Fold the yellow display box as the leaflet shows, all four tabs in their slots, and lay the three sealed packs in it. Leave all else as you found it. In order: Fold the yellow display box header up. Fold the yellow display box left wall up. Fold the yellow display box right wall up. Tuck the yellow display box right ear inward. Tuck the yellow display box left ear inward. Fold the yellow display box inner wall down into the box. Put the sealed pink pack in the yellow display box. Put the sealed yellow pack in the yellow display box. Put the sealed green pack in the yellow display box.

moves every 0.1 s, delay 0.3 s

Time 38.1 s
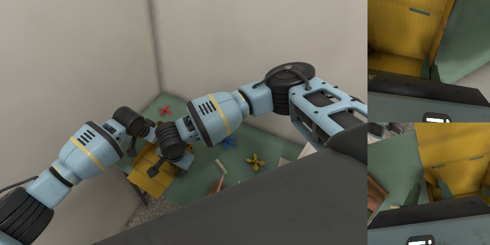C550 R496642319507599512414500550045e562561329 L470643351520591535414499551001e419591266 E479550

hold
R500500500
hold
hold
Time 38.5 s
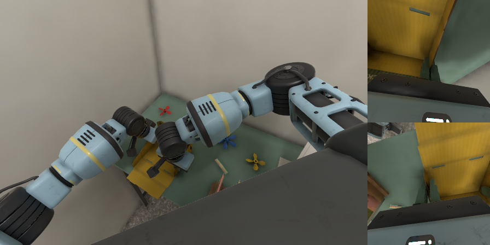C550 R496643319507599512414500550007e562561329 L470643351520591535414499551001e419591266 E479550

L500502500500500499540
L500502500500500499540
R500500500 L500502500500500500534
hold
hold
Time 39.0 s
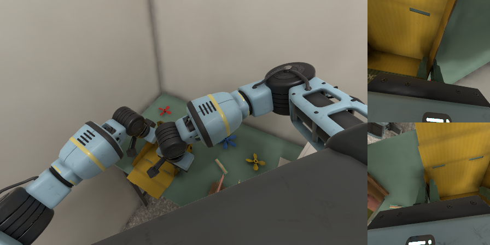C550 R496642319507599512414500550006e562561329 L470643351521591535414500551018e419591266 E479550

hold
L497492496
L493480489
L485472483
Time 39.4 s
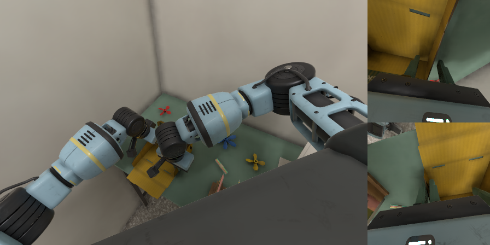C550 R496642319507599512414500550006e562561329 L470643351521591535414500551045e419591265 E479550

L476472479
L467481478e464494482
L459495479
L461510479
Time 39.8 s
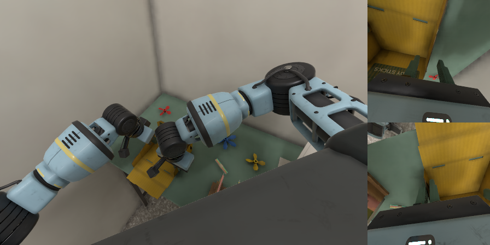C550 R496642319507599512414500550006e562561329 L464633344521591535414499551045e409590261 E479550

L472524478
L488527478
L503523480
L515514487
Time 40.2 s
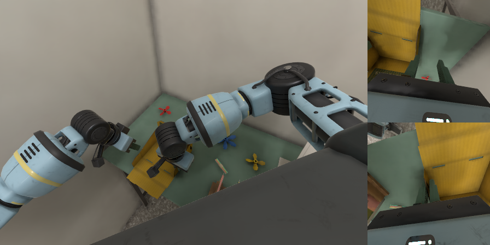C550 R496643319507599512414500550006e562561329 L450634336521591535414500551045e398590253 E479550

L525506496
L527503506
L523501516
L519500522
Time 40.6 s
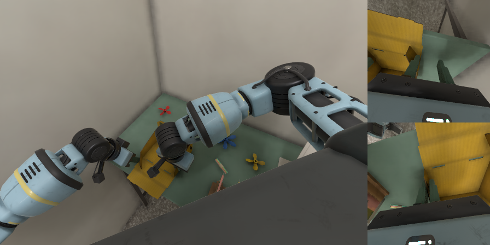C550 R496643319507599512413500550006e562561329 L452642330521591536414500551044e396594246 E479550

L516500523
L512500518
hold
hold
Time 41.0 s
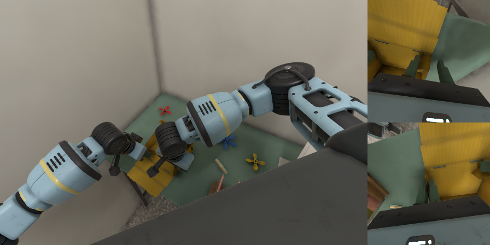C550 R496643319507599512414500551006e562561329 L462643336521591535414500551045e404595253 E479550

L499500500
hold
L500500500500500500460
L500500500500500500460
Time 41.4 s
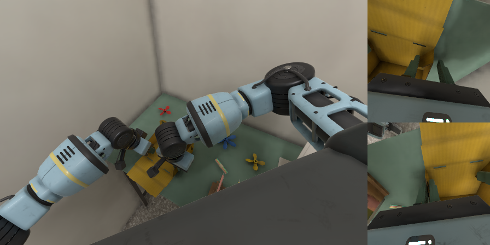C550 R496643319507599512414500550006e562561329 L464643340521591535414500551045e409594257 E479550

L500500500500500500460
hold
hold
hold
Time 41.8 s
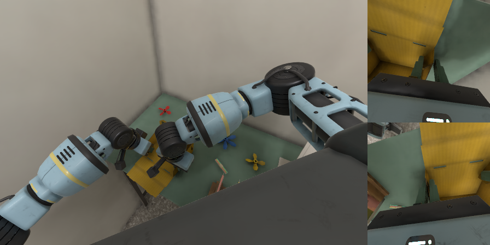C550 R496643319507599512413500550006e562561329 L464643340521591535414500551019e409594257 E479550

hold
hold
L500500501500498500524
hold
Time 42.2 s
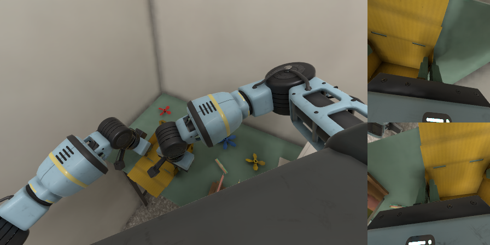C550 R496643319507599512413500550006e562561329 L464643340522591534415500553006e408594257 E479550

hold
hold
hold
hold
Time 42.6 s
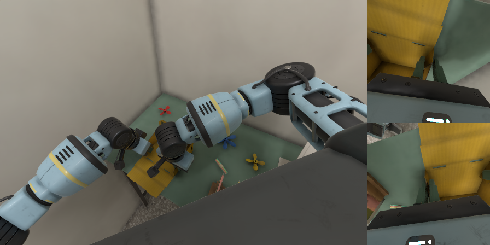C550 R496643319507599512414500550006e562561329 L464643340522591535415501552029e408594257 E479550

L504500506
L513500516
L517500523
L514500526
L508500520
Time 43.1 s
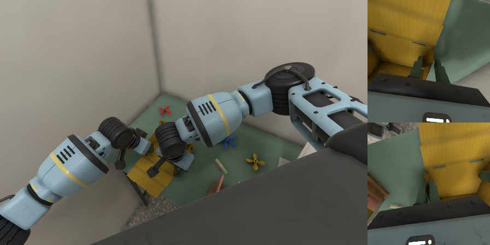C550 R496643319507599512414500550006e562561329 L465643341521591535414500552030e410594258 E479550

L503499510
hold
hold
hold
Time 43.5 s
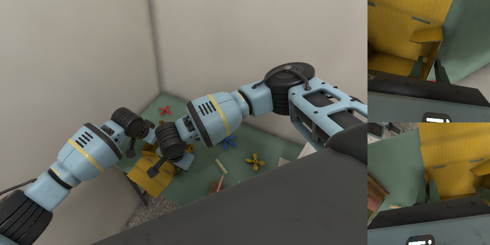C550 R496643319507599512414500550006e562561329 L470643351521591534414500552030e420591265 E479550

hold
hold
hold
R500500500500500500530 L500500500500500500470
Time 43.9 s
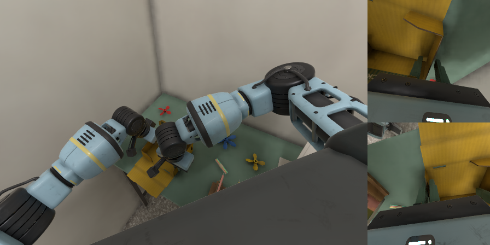C550 R496643319507599512414500550006e562561329 L470643351521591535414500552030e420591265 E479550

hold
hold
hold
hold
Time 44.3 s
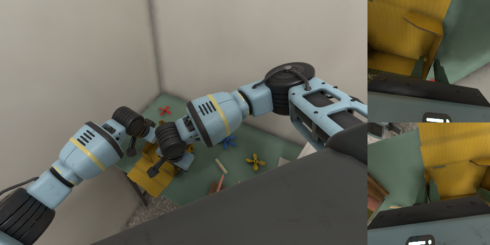C550 R496643319507599512414500550015e562561329 L470643351521591535414500552019e420591265 E479550

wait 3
R497500495 L500501500
R490500482
R482500471500495499500 L500502500
R479500467500481497500e467500498
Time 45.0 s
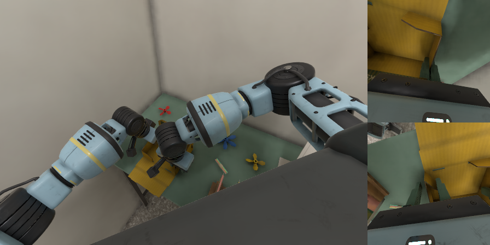C550 R496643319507599512414500550036e561561329 L470643351521591535414500552001e420591265 E479550

R479500468500467495500e462496497
R478501472501459494500e462495495
R477502477500456494500e462494492
R474503482500455493500e462493491
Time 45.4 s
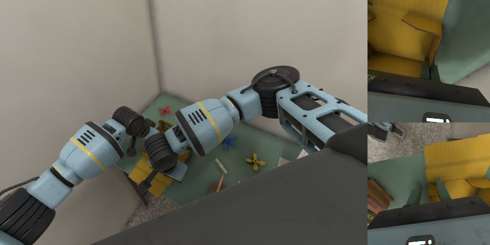C550 R489643308507599513408502539036e552562328 L470643351521591535414500552001e420591266 E479550

R472504485500454493500e463494489
R472505485500455493500e465495487
R474504486500458494500e469494487
R478504488500464495500
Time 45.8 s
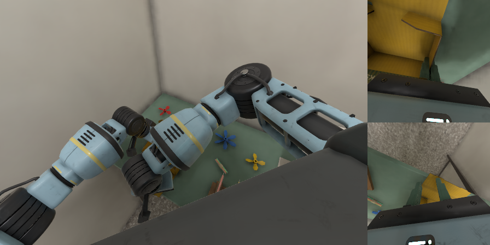C550 R478644297507598519406513468036e532559324 L470643351521591535414500552001e420591265 E479550

R483503491500473496500
R489502495500483498500
R495501497500492499500
R498500499500497500500
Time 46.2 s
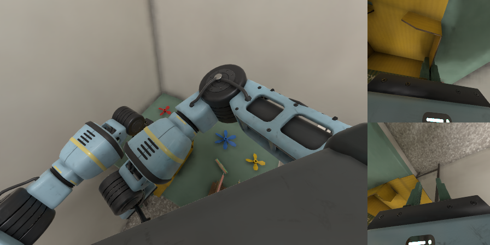C550 R469646292504598522437520425036e522558319 L470643351521591535414500552001e420591266 E479550

hold
hold
R502511505
R504520509
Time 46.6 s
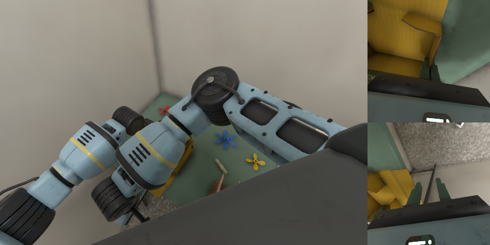C550 R465646290503597522451521415036e519558318 L470643351521591535414500552001e420591265 E479550

R505514509
R504502509
R503495506
R502491503
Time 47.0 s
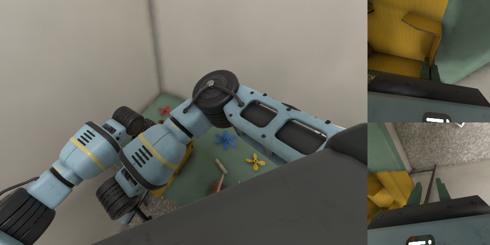C550 R466650292503597522451521415036e520560318 L470643351521591535414500552001e420591265 E479550

R501486504e501487503
R502482506 L500502499500500500500
R504478509
R507476513502500499500
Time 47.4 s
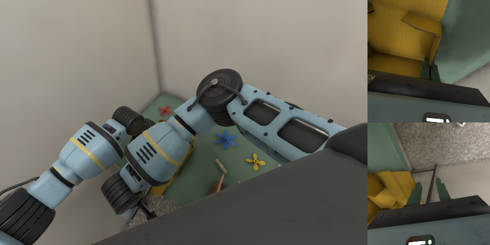C550 R467649294503598522451520415036e522559319 L470643351521591535414500551001e420591265 E479550

R510477519506499497500
R513480523510499494500
R515485526514500492500
R515489526515500491500e489484495
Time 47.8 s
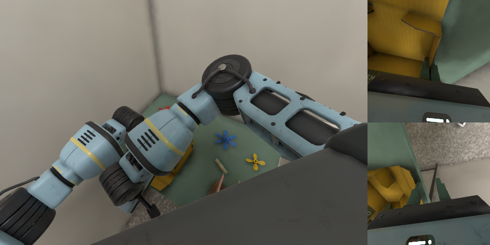C550 R469641297503597522451521415036e525552322 L470643351521591535414500551001e420591266 E479550

R515495528515500491500
R515500528514500492500
R514506525509500495500
R512508522
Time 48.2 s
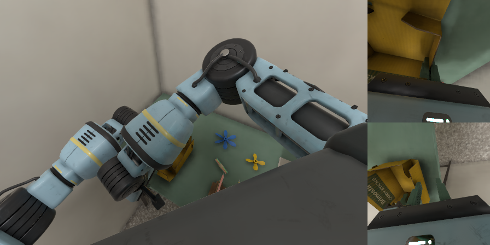C550 R476633308514590542455544422036e522544321 L470643351521591535414500551001e420591266 E479550

R510508517
R507506512
R505505508497500502500
R503505506493500504500
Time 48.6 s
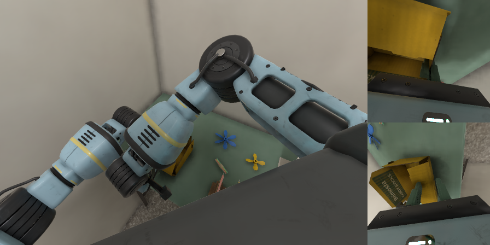C550 R481635318520584551458555427036e523544321 L470643351521591535414500551001e420591266 E479550

R502505504488499507500
R501506502484499510500e532499512
R500507500483500510500
R499508499483500510500
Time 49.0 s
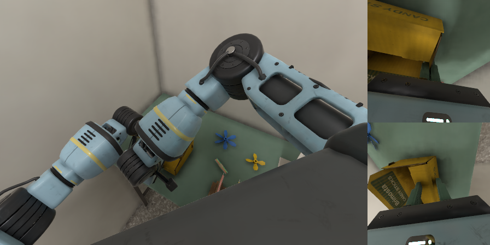C550 R483637322518586547457550425036e529545324 L470643351521591535414500551001e420591266 E479550

R499509498482500510500
R499510498482500510500
R499510497484500509500
R497507495486500509500
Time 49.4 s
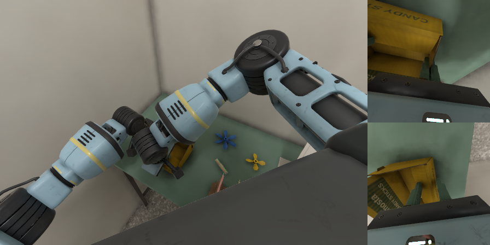C550 R483639322505597526452525416036e542545329 L470643351521591535414500551001e420591266 E479550

R496506494487500508500
R496506493488500507500
R497504495492500504500
hold
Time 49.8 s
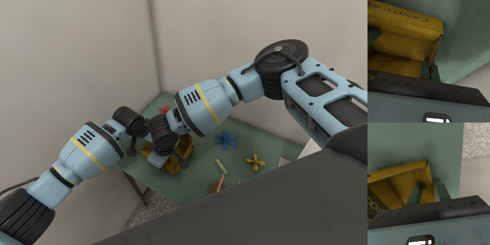C550 R482642320490599500450495413036e555552330 L470643351521591535414500551001e420591265 E479550

R499501499499500501500
hold
hold
R500501499500500500464
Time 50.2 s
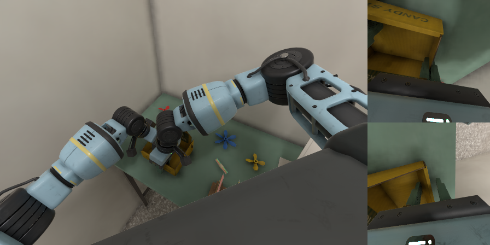C550 R482643319485599491451485414036e558554330 L470643351521591535414500551001e419591265 E479550

hold
hold
hold
hold
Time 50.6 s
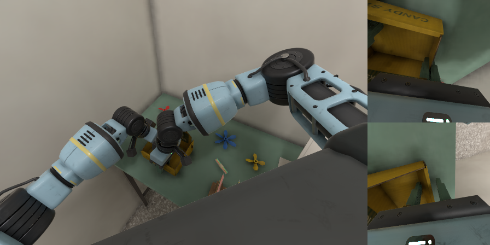C550 R482643319485598491451485414031e558554330 L470643351521591535414500552001e420591265 E479550

hold
hold
hold
R498502498493499504500
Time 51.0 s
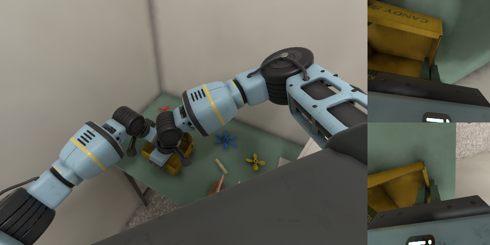C550 R482643319485599493450487414008e557553330 L470643351521591535414500551001e420591266 E479550

R498503497488499507500
R498504496485499508500
R498504496485499508500
R498504496489500506500
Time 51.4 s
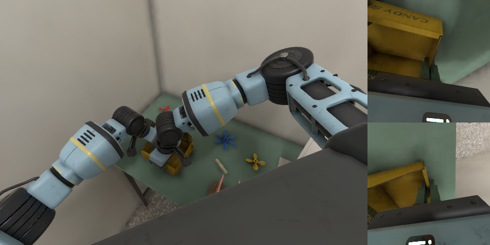C550 R482643319485598492450485414009e558554330 L470643351521592535414500551001e420591266 E479550

hold
hold
R498504497495499502516 L500502500500500500540
L500502500500500500540
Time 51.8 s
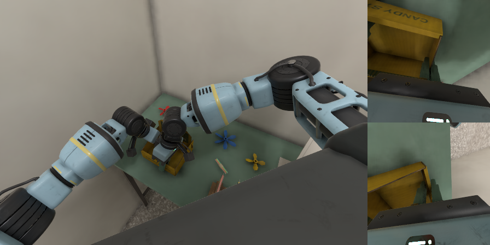C550 R481643319477595479452470417013e563558330 L470643351521591535414500551001e419591266 E479550

L500501501500500500533
hold
hold
hold
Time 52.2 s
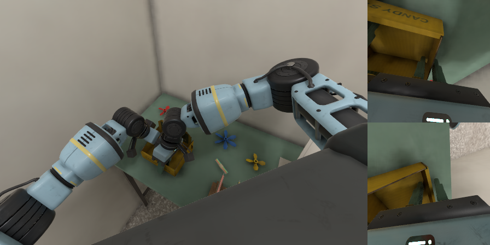C550 R481644318477594476453468418030e563559329 L470644351521591535414500551025e420591265 E479550

R502494502502500499500 L500500500
R506483506505500498500e502481503
R507476509509500495500
R505475511512500492500
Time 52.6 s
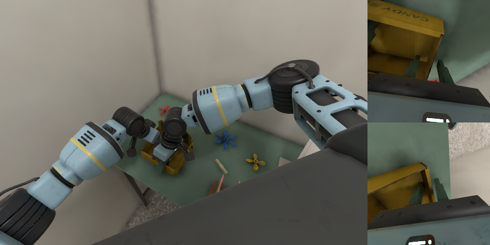C550 R481644318476594475453466418030e564560329 L470643351521591535414500551044e420591265 E479550

R503484510514500491500 L498491495e491496499
R503498508514500492500 L493471489
R503508504510500494500 L484457480
R501510501 L473455471
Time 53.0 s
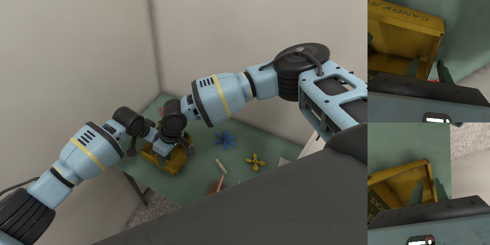C550 R483635321482598487451480415030e563550331 L470643351521591535414500551044e420591265 E479550

R500507500 L466465468
L464480470
R501496500 L473493478
R501479501e504485501 L487498490
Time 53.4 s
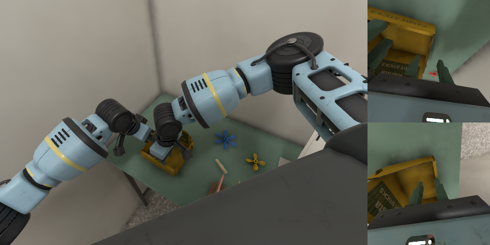C550 R484636324491600501450496413030e557546331 L464628343521591535414500551044e407588262 E479550

R508467499500504500500e512477500
R521467495498511499500e523478499 L500500500
R530475492496516499500e531484498
R533484490495517499500e533490497
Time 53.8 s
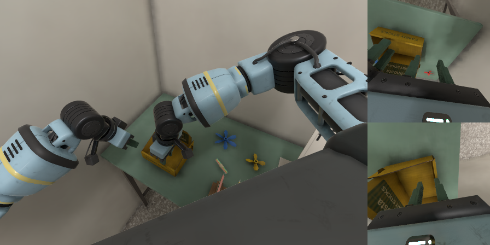C550 R485630323490600501450496414030e560541330 L453622333521591535414500551044e396587253 E479550

R533489491495517498500e532492496
R533490491496518498500
R533490491496518498500
R533490491496517499500
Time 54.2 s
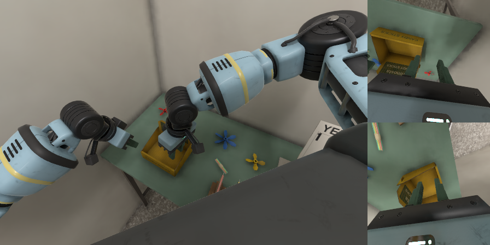C550 R496621321492600499434493426030e570537330 L453622334521591535414500551044e396587254 E479550

R533490491495517499500
R533490491495517498500
R530491492496516498500
R524493493497513499500e524496488
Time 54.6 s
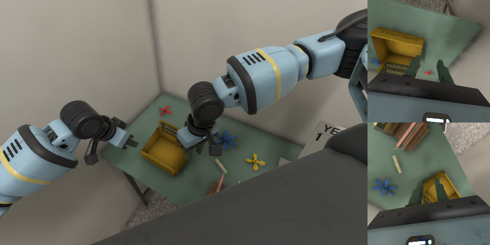C550 R510617317493600495416491446030e585534327 L453622334521591535414500551044e396587254 E479550

R516496495498508499500
hold
R501499500
hold
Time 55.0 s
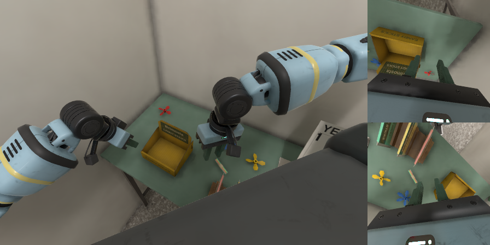C550 R523613313493599491406490468030e599533321 L453622333521591535414500551044e396587254 E479550

hold
B497502501
B490507506
B479515513
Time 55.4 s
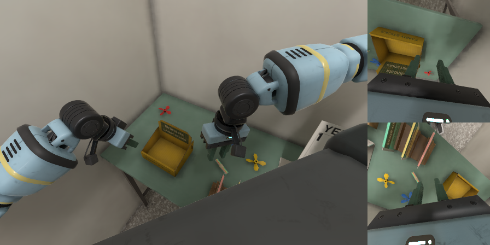C550 R525612312493599490405490470030e601532320 L453622333521591535414500551044e396587253 E479550

B469522519
B460527523
B455530526
B454531527
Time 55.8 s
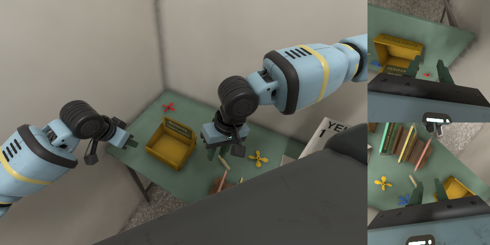C550 R525612312493599490405490470030e602532320 L453622333521592534414500551044e397587255 E479550

B456530527
B460527524
B467522520
B477516514
